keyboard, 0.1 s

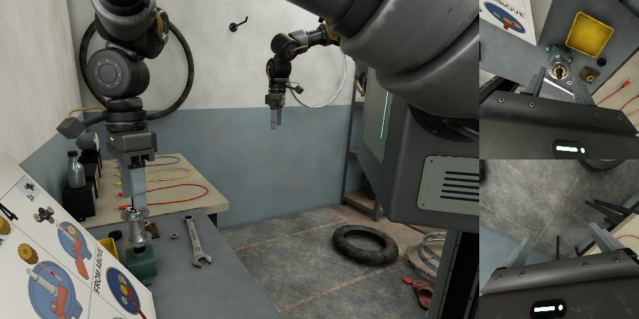R 145 138 1044, 0 100 0, -29 0 -96, 110. L -189 189 445, 0 100 0, -63 0 78, 52. Camera 1146, 0 26 97, 100 -1 0

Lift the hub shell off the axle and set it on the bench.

L> f5
